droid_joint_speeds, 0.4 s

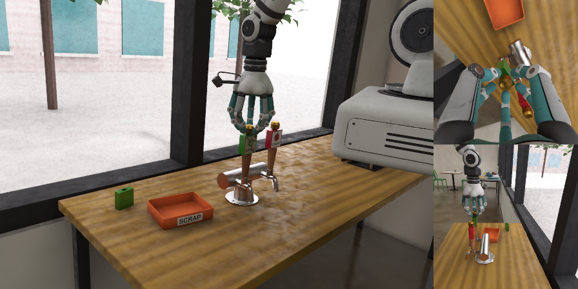R joints 21 20 128 0 33 82, 440 -143 251, -1 0 -100, -22 -98 0, 39, tips 0 -27 146, 26 -8 146, 16 22 147, -17 23 146, -26 -9 147. Torso joints 816. Base. Camera 86 707 464, 45 -85 -28, -87 -48 7

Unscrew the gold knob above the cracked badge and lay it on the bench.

[0.00, 0.00, 0.00, 0.00, 0.00, 1.99, 0.75, 0.000, 0.000, 0.000, 0.000, 0.000, 0.000, 0.000, 0.000, 0.000, 0.000, 0.000, 0.000, 0.000, 0.000, 0.000, 0.000, 0.000, 0.000, 0.000]
